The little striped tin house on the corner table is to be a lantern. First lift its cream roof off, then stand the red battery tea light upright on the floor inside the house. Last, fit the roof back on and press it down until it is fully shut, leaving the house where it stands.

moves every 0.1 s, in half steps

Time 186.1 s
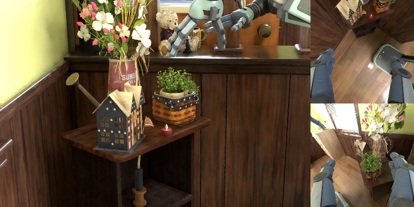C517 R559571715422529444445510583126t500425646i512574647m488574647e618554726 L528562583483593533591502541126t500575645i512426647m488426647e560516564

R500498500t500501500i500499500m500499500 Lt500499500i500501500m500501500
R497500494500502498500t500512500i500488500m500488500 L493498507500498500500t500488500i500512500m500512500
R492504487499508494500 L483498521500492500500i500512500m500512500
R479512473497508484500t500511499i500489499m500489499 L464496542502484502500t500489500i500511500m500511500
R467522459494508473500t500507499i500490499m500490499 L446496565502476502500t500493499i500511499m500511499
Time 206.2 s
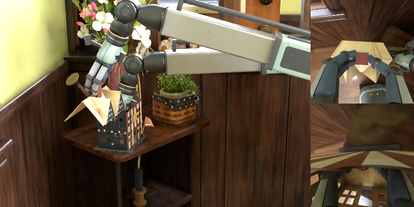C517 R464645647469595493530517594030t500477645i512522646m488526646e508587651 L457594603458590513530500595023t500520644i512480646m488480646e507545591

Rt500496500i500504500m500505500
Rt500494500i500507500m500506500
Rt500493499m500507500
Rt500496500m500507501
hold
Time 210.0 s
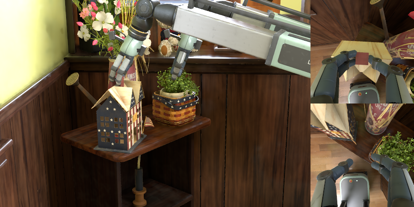C517 R517600668466594504513500599043t500469645i512529646m488529646e561551663 L471599646459591512530500595023t500520644i512480646m488480646e517549628

L502528502
L500524500
L500520500
L500514500500500498500
R500498500
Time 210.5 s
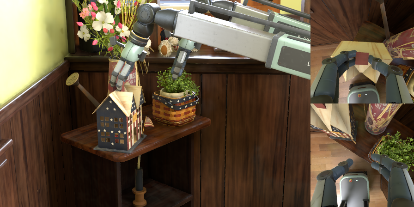C517 R517600668466594504513500599043t500469645i512529646m488529646e561550663 L471602647459590513530500595023t500519644i512480646m488480646e518552628

L500506500
L500500500
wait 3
L500498500
hold
hold
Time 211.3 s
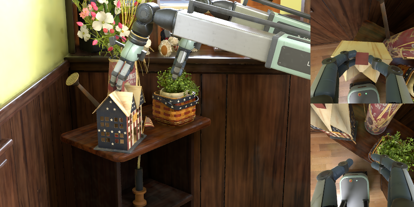C517 R517600668466594504513500599043t500469645i512529646m488529646e561550663 L471602647460591512530500595024t500520644i512480646m488480646e517552629

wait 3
Lt500473487i500523491m500523491
hold
Lt500481492i500516494m500517494
Lt500494498i500505499m500505499
Lt500501500i500499500m500499500
Lt500503500i500497500m500497500
Lt500505500i500495500m500495500
Lt500509500i500492500m500492500
hold
hold
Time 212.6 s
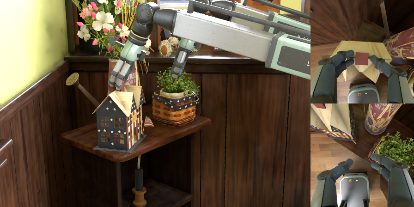C517 R517600668466594504513500599043t500469645i512529646m488529646e561550663 L471602647460591512530500595040t500529645i512472646m488472646e517552629

Lt500502500
hold
L502496498
L508486497t500500501
L513472494
L522458488
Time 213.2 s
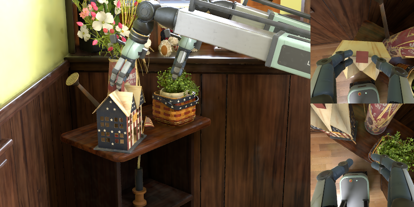C517 R517600668466594504513500599043t500469645i512529646m488529646e561550663 L472600646460591512530500595044t500531646i512470646m488470646e518550628

L529450479
L538448461
L546450444
L552456433
L550460433
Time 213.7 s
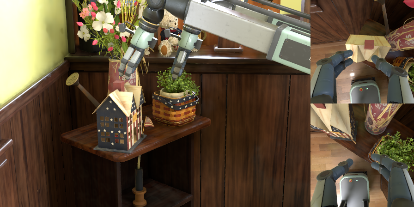C517 R517600668466594504513500599043t500469645i512529646m488529646e561550663 L480590637460591513530500595044t500531646i512470646m488470646e526542621

L542470445
L528476459
L516486475
hold
hold
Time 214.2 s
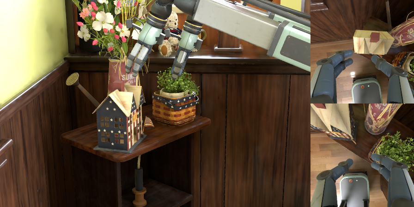C517 R517600668466594504513500599043t500469645i512529646m488529646e561550663 L485587630460591513530500595044t500531646i512470646m488470646e531539614

hold
hold
hold
hold
hold
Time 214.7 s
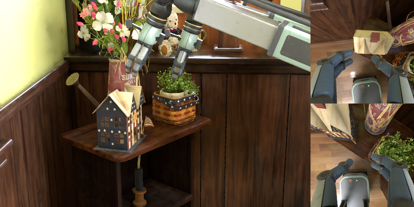C517 R517600668466594504513500599043t500469645i512529646m488529646e561550663 L485586630460591512530500595044t500531646i512470646m488470646e531539614

hold
hold
